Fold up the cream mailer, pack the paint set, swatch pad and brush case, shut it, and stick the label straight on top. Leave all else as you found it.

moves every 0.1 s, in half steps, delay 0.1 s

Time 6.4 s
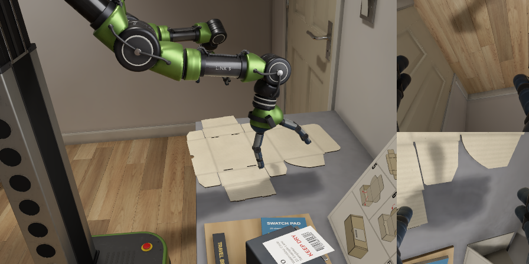C527 R547631475542591496589460523122t500431646i512569647m488569647e458546468 L504633630518596519413507548121t500569646i512431646m488431646e431560581

R537500478486472471500t500511500i500489500m500489500 L536498398521544487500t500489500i500512500m500512500
R517500475481468479500t500511500i500488500m500488500 L536498398521544487500t500489500i500512500m500512500
R498500472477464487500t500507501i500495501m500495501 L536496398521544489500t500493501i500506501m500506501
R482500467472462494500t500501500i500498500m500498500 L534496400521542489500t500499500i500502500m500502500
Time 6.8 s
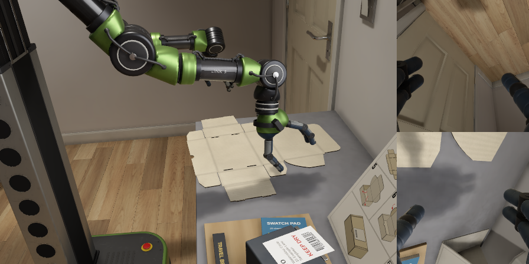C527 R553630472555584497577451540092t500446646i512554647m488554647e455548467 L510632613530592525427505568091t500555646i512446646m488446646e423562574

R474502466470460498500t500504500i500497500m500497500 L534496400519544487500t500496500i500504500m500504500
R472502466468460498500t500518499i500486500m500486500 L536498400519544487500t500483499i500514500m500514500
R472500466468460498500t500500499i500500499m500500499 L536498400519544487500t500500499i500501500m500501500
R472502466468460498500t500496500i500501500m500501500 L535504406521544487500t500504500
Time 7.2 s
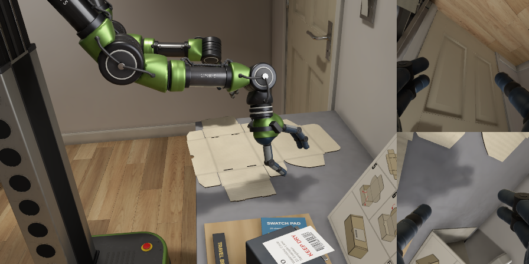C527 R549631466557582496565459564073t500456646i512546647m488546647e448553466 L516632597542587526446500584073t500544646i512455647m488455647e418564569

R472502466468460498500t500492500 L533512414521544487500t500507500
R472502466468460498500i500501500m500501500 L532534438521544487500i500498500m500498500
R472500466468460498500 L528554462519542489500
R474502468470460498500 L519552481513532491500
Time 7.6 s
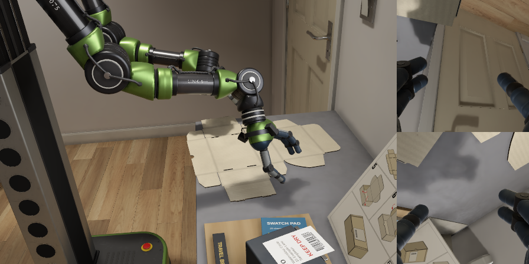C527 R545631461558581494548471583084t500449646i512550647m488550647e440557465 L522635585554581525467492594084t500551646i512450647m488450647e417564567

R476506471470458498500 L508532492506518494500
R481512475470458498500 L502512496
R485518479468460498500
R495522488468460498500 L498500500
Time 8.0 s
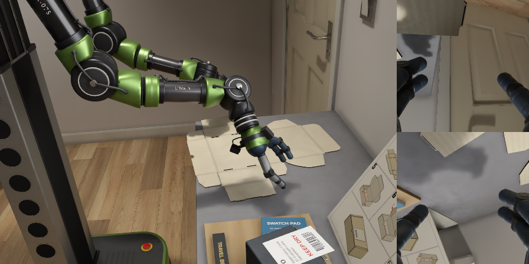C527 R542633456560580495527486595085t500449646i512550647m488550647e432560463 L524640583558578522477489597085t500551646i512450647m488450647e418564566

R498530492468460498500
R504534498470460498500
R506536500470460498500
R506528502478470499500
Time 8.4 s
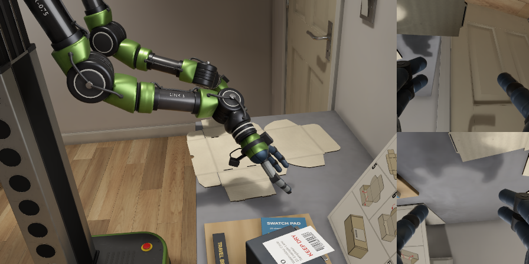C527 R542638455562579494505503600085t500449646i512550647m488550647e430561463 L524640583559578522478489597085t500551646i512450647m488450647e418564566

hold
hold
hold
hold
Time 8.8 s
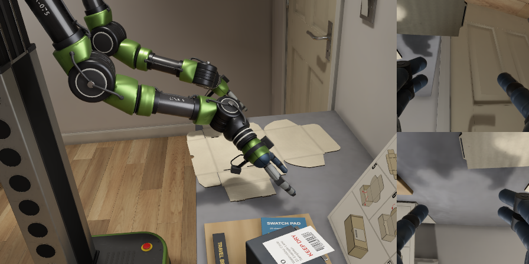C527 R543640455562578495494511599085t500449646i512550647m488550647e430561463 L524640583559578522477489597085t500551646i512450647m488450647e418564566

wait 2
L498498500
R496496498
hold
L496498500
R498498500
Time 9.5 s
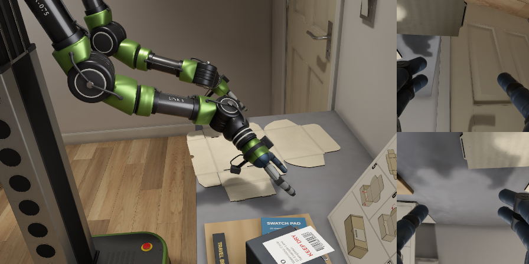C527 R543640455562578495494511599085t500449646i512550647m488550647e430561463 L524640583559578522477489597085t500551646i512450647m488450647e418564566

hold
hold
R498510500 L500510500
R500522498 L500522498
R500532498 L500532498
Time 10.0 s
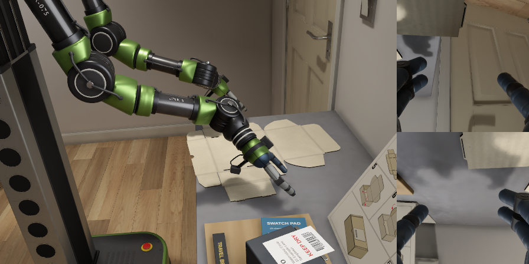C527 R543640455562578495494511599085t500449646i512550647m488550647e430561463 L524640583559578522477489597085t500551646i512450647m488450647e417564566

R498534498 L498534498
R486526497 L486526497
R472514496 L474514495
R460508494500502500500 L466506494
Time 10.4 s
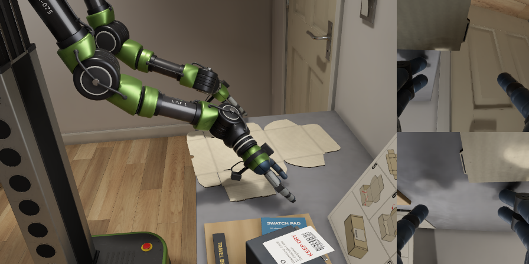C527 R543645455563578495494511599084t500449646i512550646m488550647e433560464 L524645583559578522477489597084t500551646i512450647m488450647e420563566

R450508491i500501500 L466506496502504502500i500499500
R443508489498506502500 L468506496502506502500
R433506488498508502500 L470506496502510502500
R423506488496510502500 L466506494502510502500
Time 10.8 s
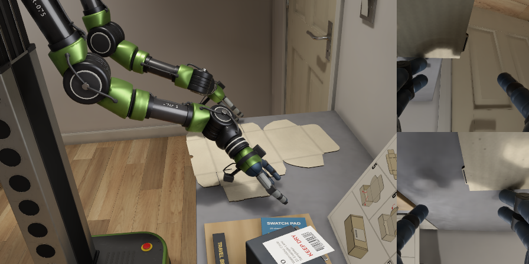C527 R537645454563577495496509599085t500449646i512550646m488550647e427562463 L520645582559578521478490597084t500551646i512450647m488450647e416564566

R417506487496510502500 L464504494502512502500
R413506485496510502500 L462504492504512502500i500498500
R413508485498510502500 L462504492504512502500
R411508485498510502500i500501501 L462504492504512502500
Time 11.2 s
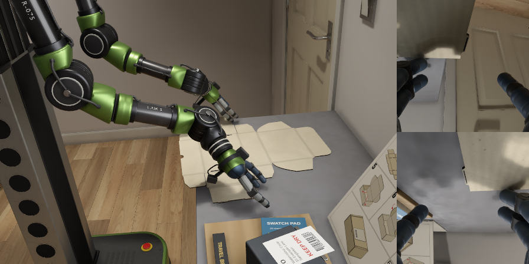C527 R526645452563577491502510600085t500449646i512551646m488550647e415564461 L516645580560578518484490598084t500551646i512450646m488450647e409565568

R417506487496510502500 L464506492502512502500
R436506490i500500501 L472506492
hold
hold
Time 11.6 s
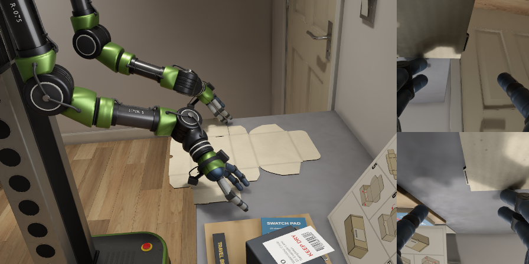C527 R513645450562577488508509599085t500449646i512552647m488550647e404565459 L511645579561578514490490599084t500551646i512450646m488450647e403565569

R490508497i500499501 Li500497501
hold
Li500496501
R492494500t500491500i500509501m500509500 L498492500
